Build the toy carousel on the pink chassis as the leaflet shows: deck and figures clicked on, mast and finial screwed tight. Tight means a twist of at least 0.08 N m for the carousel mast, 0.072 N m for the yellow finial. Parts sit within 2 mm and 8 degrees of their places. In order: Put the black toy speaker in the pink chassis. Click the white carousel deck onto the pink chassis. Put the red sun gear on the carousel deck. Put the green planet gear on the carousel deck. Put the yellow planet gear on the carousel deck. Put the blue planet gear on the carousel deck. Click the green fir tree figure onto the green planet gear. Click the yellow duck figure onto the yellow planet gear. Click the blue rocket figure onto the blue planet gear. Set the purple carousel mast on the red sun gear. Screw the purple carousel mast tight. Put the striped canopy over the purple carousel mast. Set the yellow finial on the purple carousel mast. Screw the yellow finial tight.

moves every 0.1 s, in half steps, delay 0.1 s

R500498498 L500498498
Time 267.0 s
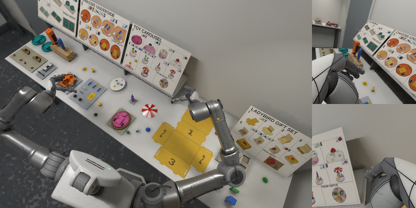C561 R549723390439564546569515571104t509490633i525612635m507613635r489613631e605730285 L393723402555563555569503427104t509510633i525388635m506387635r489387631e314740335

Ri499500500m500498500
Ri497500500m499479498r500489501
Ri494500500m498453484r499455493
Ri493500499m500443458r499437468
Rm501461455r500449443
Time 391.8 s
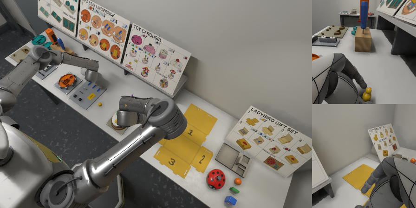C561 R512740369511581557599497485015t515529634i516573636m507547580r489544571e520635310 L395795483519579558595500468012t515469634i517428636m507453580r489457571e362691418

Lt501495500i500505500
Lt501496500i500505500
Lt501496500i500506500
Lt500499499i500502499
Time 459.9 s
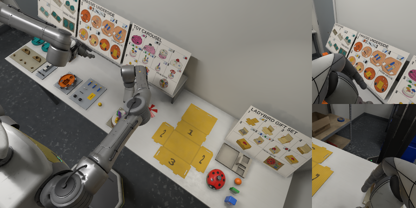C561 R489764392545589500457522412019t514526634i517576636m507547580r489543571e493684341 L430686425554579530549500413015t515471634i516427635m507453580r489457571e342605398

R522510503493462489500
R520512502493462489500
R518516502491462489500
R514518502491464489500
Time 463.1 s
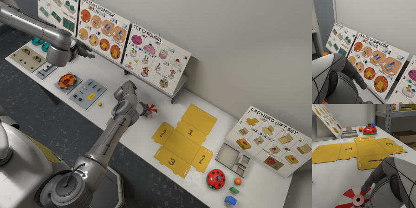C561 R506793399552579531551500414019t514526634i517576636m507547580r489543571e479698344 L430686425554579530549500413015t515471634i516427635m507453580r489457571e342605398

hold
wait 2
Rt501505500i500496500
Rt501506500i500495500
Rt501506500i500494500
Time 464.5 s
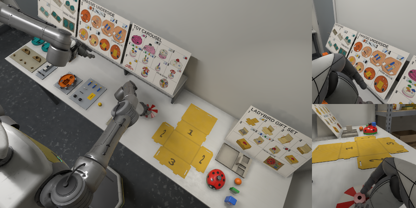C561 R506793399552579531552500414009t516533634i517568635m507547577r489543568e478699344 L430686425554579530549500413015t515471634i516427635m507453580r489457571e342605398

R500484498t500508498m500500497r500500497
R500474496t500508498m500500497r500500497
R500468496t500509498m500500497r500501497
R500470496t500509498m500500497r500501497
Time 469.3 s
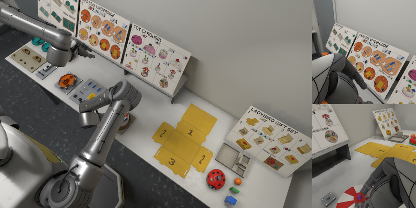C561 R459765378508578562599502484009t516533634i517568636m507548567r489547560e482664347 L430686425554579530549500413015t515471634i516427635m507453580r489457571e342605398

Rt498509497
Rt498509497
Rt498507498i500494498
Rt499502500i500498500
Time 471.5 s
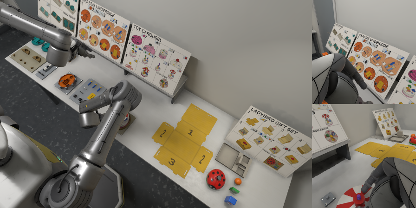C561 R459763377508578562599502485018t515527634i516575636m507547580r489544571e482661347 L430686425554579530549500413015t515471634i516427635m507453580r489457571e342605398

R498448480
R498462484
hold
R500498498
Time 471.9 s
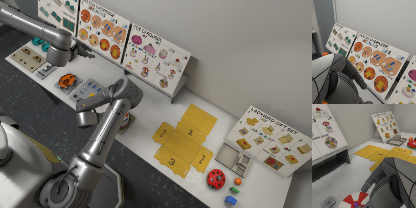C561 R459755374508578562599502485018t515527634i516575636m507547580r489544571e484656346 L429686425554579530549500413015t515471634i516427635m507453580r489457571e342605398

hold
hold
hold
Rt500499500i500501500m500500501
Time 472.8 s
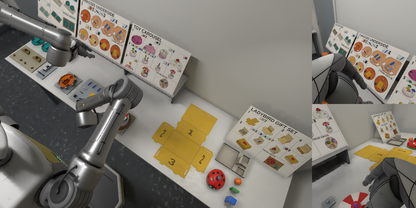C561 R459755375508578562599502485059t511505636i519598638m505563620r489544571e483656346 L430686425554579530549500413015t515471634i516427635m507453580r489457571e342605398

Rm502524502
hold
hold
R482506514492486497500t501506501i500498501m500496500
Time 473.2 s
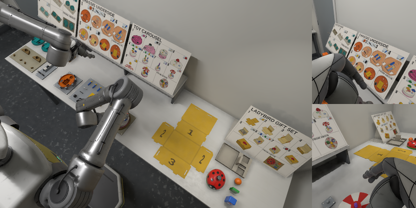C561 R459755375508578562599502485104t509490633i526611635m507612636r489544571e483656346 L430686425554579530549500413015t515471634i516427635m507453580r489457571e342605398

R466514530487474492500t501509501i500494500m500492500
R457516539483468490500t502511500i500491500m500489499
R455514539483468492500t502510500i500491500m500489500
R457510541483468492500t502510500i500491500m500490500
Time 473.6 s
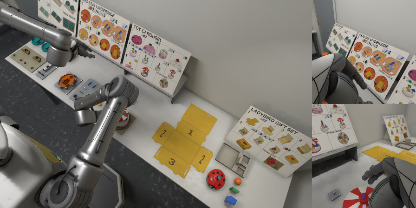C561 R452759381502584555600496502085t511501634i526603636m507602635r489544571e477655349 L429686425554579530549500413015t515471634i516427635m507453580r489457571e342605398

R457510541483466492500t502510500i500490500m500490500
R457510539483466492500t502510500i500490500m500490500
R455512539483466492500t502510500i500490500m500489500
R455510541485468492500t502510500i500490500m500489500
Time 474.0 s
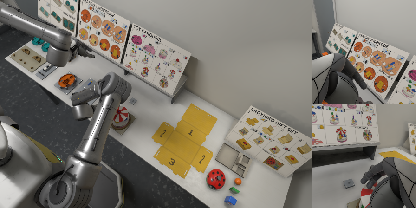C561 R442762389496590543596492526060t513514634i526590636m507589635r489544571e470654351 L430686425554579530549500413015t515471634i516427635m507453580r489457571e342605398

R455510541485468492500t501509500i500489500m500489500
R455512541483468492500t501507500i500495500m500495500
R455512539483466492500t500502500i500495500m500496500
R455512539483466492500t500502500i500496500
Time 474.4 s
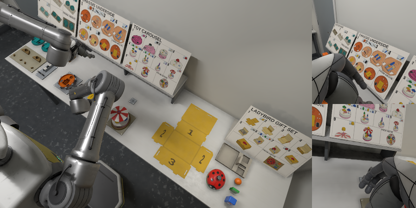C561 R432765398494595530587490549038t514524634i526579636m507577635r489544571e463655352 L429686425554579530549500413015t515471634i516427635m507453580r489457571e342605398

R455512539485468492500i500496499m500497499
R459516537485468492500t500499500m500499500e487524504
R464524532485466492500t500501500e506542503
R473536525483466492500i500501500m500501500e516560502
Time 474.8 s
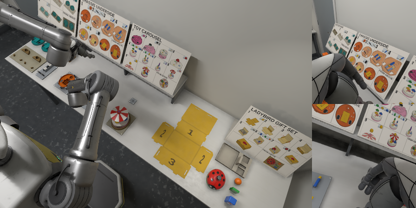C561 R423768406495598517572492569035t514524634i526575635m507575635r489544571e460659353 L429686425554579530549500413015t515471634i516427635m507453580r489457571e343605398

R480546518483468492500e514566502
R486552512485470494500e521574497
R491556507487472494500e525584493
R496556501493480495500e521584491
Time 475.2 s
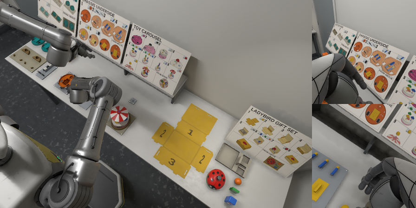C561 R419777410498600504556498583034t514526634i526576635m507576635r489544571e462669353 L430686425554579530549500413015t515471634i516427635m507453580r489457571e343605398

R498552498496490498500e518574488
R500530498
R500510496
hold
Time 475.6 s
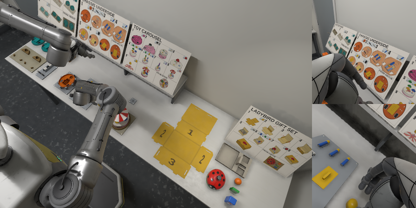C561 R419787410500600499548500588034t514526634i526576635m507576635r489544571e465683352 L430686425554579530549500413015t515471634i516427635m507453580r489457571e342605398

R500498496
R502500498
R502510496e507526495
R503522494e516546488
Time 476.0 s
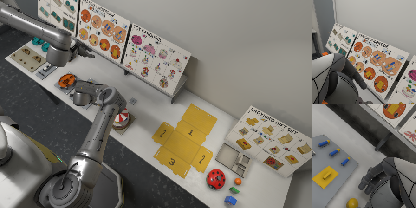C561 R419788410500600500548500588034t514526634i526576635m507576635r489544571e465684351 L429686425554579530549500413015t515471634i516427635m507453580r489457571e342605398

R503532494e512558485
R502534498e510558483
R500530498e506550485
R500524498e501540488
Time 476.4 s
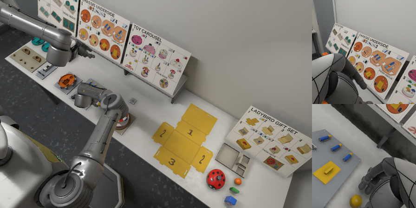C561 R419794410500600499548500588034t514526634i526576635m507576635r489544571e468695348 L430686425554579530549500413015t515471634i516427635m507453580r489457571e342605398

R500512498
hold
hold
hold
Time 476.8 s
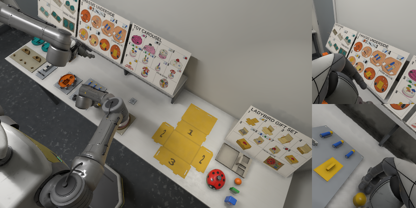C561 R419797410500600500548500588034t514526634i526576635m507576635r489544571e468698347 L429686425554579530549500413015t515471634i516427635m507453580r489457571e342605398

Rt500503500i500498500m500497500
Rt501504500i500497500m500496500
Rt501504500i500496500m500496500
Rt501504500i500497500m500496500
Ri500497500m500496500
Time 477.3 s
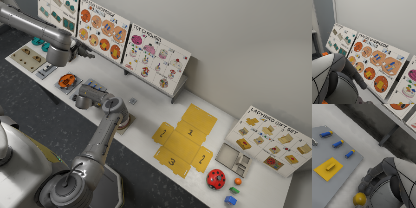C561 R419797410500600500548500588025t515530634i526572635m507571635r489544571e468698347 L430686425554579530549500413015t515471634i516427635m507453580r489457571e342605398

Rt500503500i500497500m500496500
Rt500503500i500497500m500496500
Rt500499500i500496500m500501500
Rt500501500i500501500m500499500
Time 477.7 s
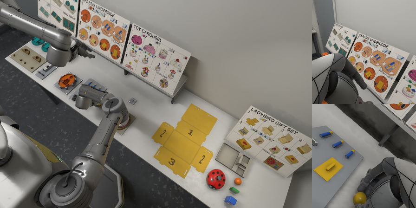C561 R419797410500600500548500588021t515531634i526569635m507568635r489544571e468698347 L430686425554579530549500413015t515471634i516427635m507453580r489457571e342605398

R500500496t500506499i499499500m500497499
Rt501510498m500496499r500500497
Rt501507498i499497499m500497499
R500494498t500507498m500496499r500500497
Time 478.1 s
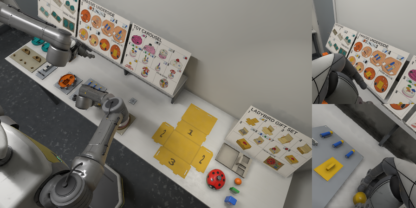C561 R419797410500600500548500588020t516533634i525570636m507568635r489544569e468698347 L430686425554579530549500413015t515471634i516427635m507453580r489457571e342605398

R500486498t500506498r500500497e508502497
R500474498t500507498r500500497e512498498
R500466496t500507498r500500497
R500468498t500508498i500496499r500501497
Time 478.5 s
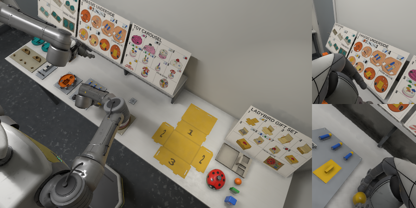C561 R419792410500600500548500588020t516533634i525569635m507568635r489544565e470696347 L430686425554579530549500413015t515471634i516427635m507453580r489457571e342605398

Rt500508498m499496498r500501497
R500494498t500508498r500501497
Rt500509498m500495498r500501498
Rt500509498r500501499
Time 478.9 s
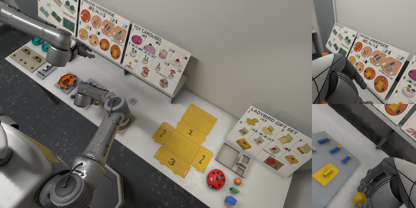C561 R419791410500600500548500588019t516533634i526569635m506567635r489545561e470695348 L429686425554579530549500413015t515471634i516427635m507453580r489457571e342605398

R516484486500494500500t500509498i499496499r500502499
R540460467500480500500t500509497
R560440453500472500500t500510497i499495499
R567434448500468500500t500510497
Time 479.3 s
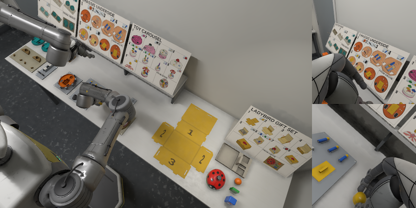C561 R426784405500600500538499593019t516533634i525569635m507567635r489547560e482687346 L429686425554579530549500413015t515471634i516427635m507453580r489457571e343605398

R567434448500468502500t500510498
R565434448498468502500t500510497
R565434448498468500500t500510497
R565434448498468500500t500510497
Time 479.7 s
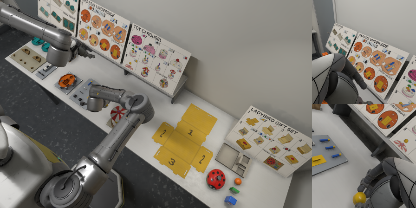C561 R439771395500600501516499599019t516533634i525569635m507567635r489547560e501672337 L430686425554579530549500413015t515471634i516427635m507453580r489457571e342605398

R567434448498468500500t500510497
R567434448498468500500t500510497
R565438448498468500500t500510497
R563440449498470500500t500510498
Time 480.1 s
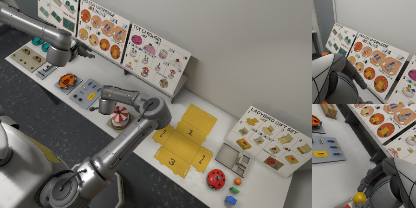C561 R453758385501600501493499600019t516533634i525569635m507567635r489547560e516655324 L430686425554579530549500413015t515471634i516427635m507453580r489457571e342605398

R549460460496476501500t500510498
R529494475498484502500t500510497
R512514487t499510497
R503512494498498500500t499510497
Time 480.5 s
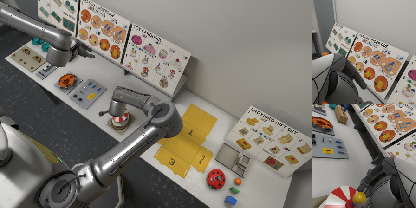C561 R460754379500600500481500598019t516533634i525569635m507567635r489547560e521649316 L430686425554579530549500413015t515471634i516427635m507453580r489457571e342605398

R500502498t499510497
Rt499510497
Rt499510497
Rt499510497
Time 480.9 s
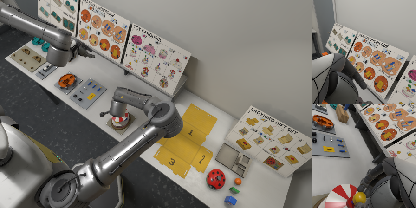C561 R460755379501600499481501598019t516533634i525569635m507567635r489547560e521649316 L430686425554579530549500413015t515471634i516427635m507453580r489457571e342605398

Rt499510497
Rt499510497
Rt499510497
Rt499510497
Rt499510497
Rt499510497
Rt499510497
R498500498t499510497e480474518
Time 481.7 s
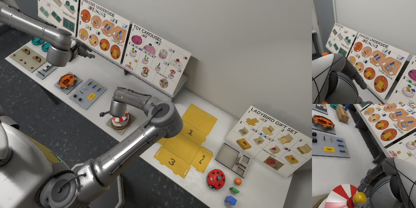C561 R460755379501600499481501598019t516533634i525569635m507567635r489547560e521649316 L430686425554579530549500413015t515471634i516427635m507453580r489457571e342605398

Rt499510497e455446535
R496498498t499510497e441432541
Rt499510497e439440539
Rt499510497e437444537
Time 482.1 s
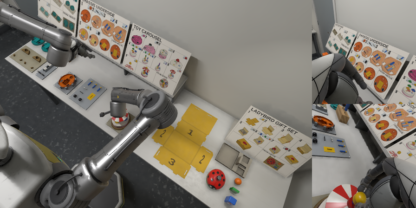C561 R460755379500600500481500598019t516533634i525569635m507567635r489547560e514641321 L430686425554579530549500413015t515471634i516427635m507453580r489457571e342605398

Rt498510498e433448536
R502498496t498510498e450466526
Rt498510497e474484513
Rt498510497i500495499
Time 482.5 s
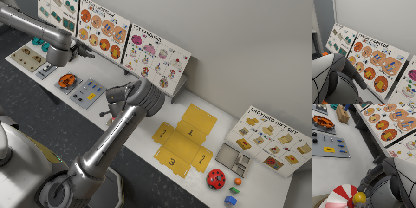C561 R460755379500600499481501598019t516533634i525569635m507567635r489547560e502631328 L429686425554579530549500413015t515471634i516427635m507453580r489457571e342605398

Rt498510497
Rt498510497
Rt498510497
R500504500t498510497
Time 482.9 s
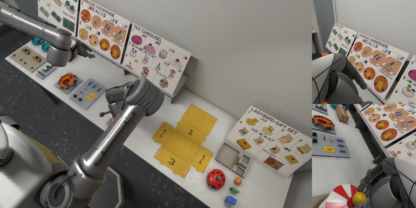C561 R460755379501600499481501598019t516533634i526569635m507567635r489547560e501630328 L430686425554579530549500413015t515471634i516427635m507453580r489457571e342605398

R500510502t498510497e510520503
R502514502t498510497e514526502
R502514502t498510497e516526500
R502512500t498510497e514526500
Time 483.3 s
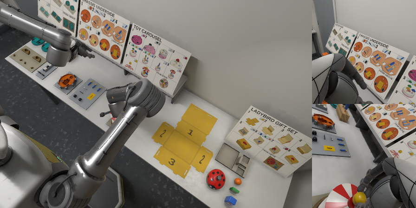C561 R460757380501600499481501598019t516533634i526569635m507567635r489547560e503633328 L430686425554579530549500413015t515471634i516427635m507453580r489457571e342605398

R500508498t498510497e514522498
R498508498t498510497e512520498
R498508498t498510497e510520499
R500506496t498510497
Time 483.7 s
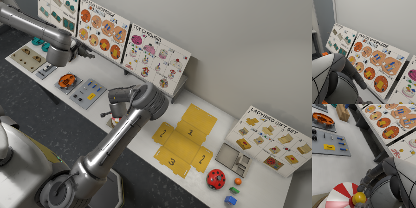C561 R460760380501600499481501598018t516534634i526569635m507567635r489547560e506637327 L430686425554579530549500413015t515471634i516427635m507453580r489457571e342605398

Rt498510497m499495498
Rt498510497
Rt498510497i499494498
Rt498510498m500496499
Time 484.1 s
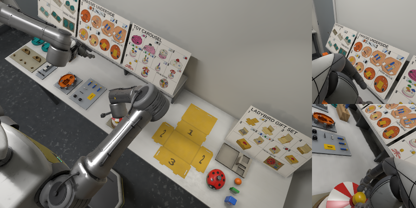C561 R460760380501600499481501598018t516533634i526568635m506566635r489547560e507639327 L430686425554579530549500413015t515471634i516427635m507453580r489457571e342605398

R500502498t498510498
R500502498500508500500t498511498
R500504498500546500500t498511497i499495499
R500504498498586500500t498511497e493544521
R500504498498608500500t498511497
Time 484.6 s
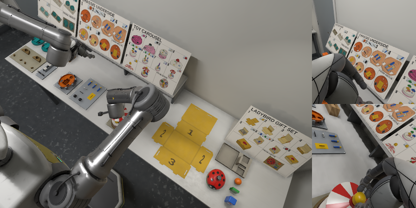C561 R460760380500600499502501600018t516533634i526568635m506566635r489547560e507640327 L430686425554579530549500413015t515471634i516427635m507453580r489457571e342605398

R500504498498614500500t498511497e458546547
R500504498498616500500t498511497
R500504498496616498500t498511497
R500504498496616498500t498511497
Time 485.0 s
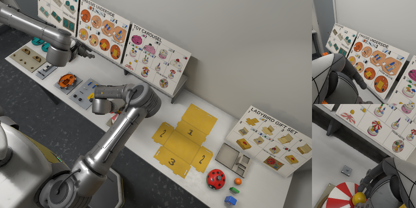C561 R460760380497600498574503568018t516533634i526568635m506566635r489547560e501649335 L429686425554579530549500413015t515471634i516427635m507453580r489457571e342605398

R500504498496614498500t498511497
R500504498498614500500t498511497
R500504498498616500500t498511497
R502504498496616500500t498511497
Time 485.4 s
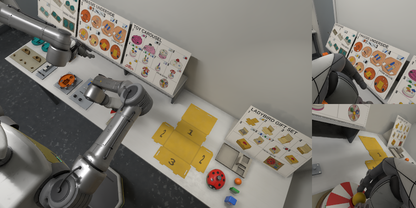C561 R460760380496600498600504492018t516533634i526568635m506566635r489547560e494660341 L429686425554579530549500413015t515471634i516427635m507453580r489457571e342605398

R502504498496614500500t498511497
R502504498496614500500t498511497
R502504496498614500500t498511497
R502504498498614500500t498511497
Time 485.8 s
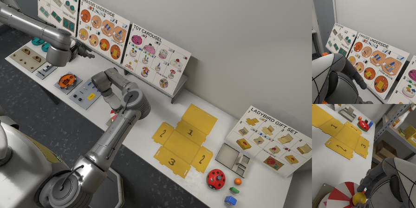C561 R460760380494600500554503416018t516533634i526568635m506566635r489547560e494674342 L429686425554579530549500413015t515471634i516427635m507453580r489457571e342605398

R502504498498616500500t498511497i499495498
R502504498498616500500t498511497
R504504497498614502500t498511497
R504504497498614502500t497510497
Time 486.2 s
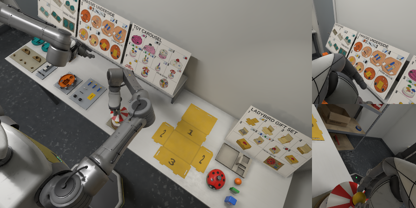C561 R459760381496600502486501401018t516533634i526568635m506566635r489547560e499682338 L430686425554579530549500413015t515471634i516427635m507453580r489457571e342605398

R504504497498616502500t497510498
R502504498498616502500t497510498e569522434
R502504496498616502500t497510498
R502504496498616502500t497510497
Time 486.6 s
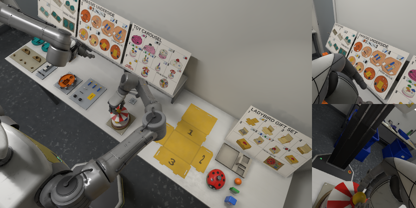C561 R460760381499600503413500452018t516533634i526569635m506566635r489547560e516687322 L430686425554579530549500413015t515471634i516427635m507453580r489457571e342605398

R504504497498616502500t497510497
R504504497500616502500t497510497
R502504496500612504500t497510497
R500502496500600504500t497509497i499493498
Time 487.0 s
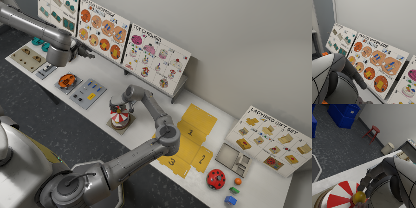C561 R460760381501600502402501522018t516534634i526569635m506566635r489547560e526686310 L430686425554579530549500413015t515471634i516427635m507453580r489457571e342605398

R498504498500586502500t497509497e508406503
R498502500500572502500t497510498e476360543 Le508498501
R500500498502546502500t497510498
Rt497511498i498494499
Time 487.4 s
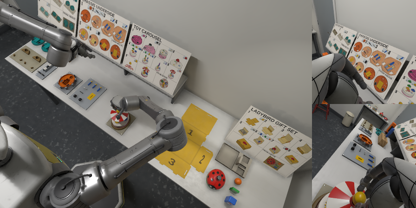C561 R460760381500600501432499573018t516533634i527568635m506566635r489547560e526660312 L430686425554579530549500413015t515471634i516427635m507453580r489457571e343604398

Rt497510497
Rt497510497
Rt498508498i499495499m500497499
Rt499502500i500498500m500499500
